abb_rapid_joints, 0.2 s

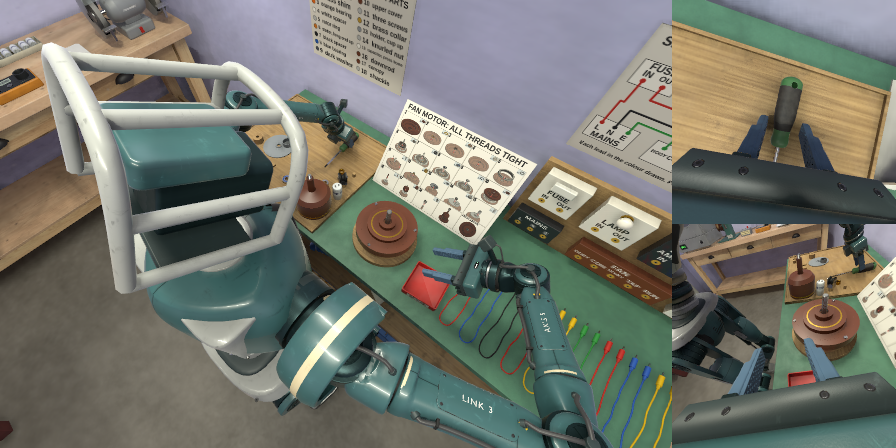R joints 89 75 -109 103 -30 66 -98, 372 -230 212, -17 85 -50, 98 19 -1, 55. L joints 80 33 -112 53 -96 40 34, 664 316 47, 43 3 -90, 8 -100 0, 44. Torso joints 449. Base. Camera -10 -288 928, 36 37 -85, 68 -74 -3
T_ROB_R: MoveAbsJ [89.2,75.0,-108.8,102.6,-30.0,66.1,-98.4], vmax, fine, tool0;
T_ROB_R: g_MoveTo 55.0;
T_ROB_L: MoveAbsJ [79.6,32.8,-111.8,53.4,-96.3,40.4,34.5], vmax, fine, tool0;
T_ROB_L: g_MoveTo 44.2;
Set_torso [448.8];
Set_base [0.0,0.0,0.0];

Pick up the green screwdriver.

T_ROB_L: MoveAbsJ [77.4,31.6,-111.5,50.8,-96.2,38.7,33.7], vmax, fine, tool0;
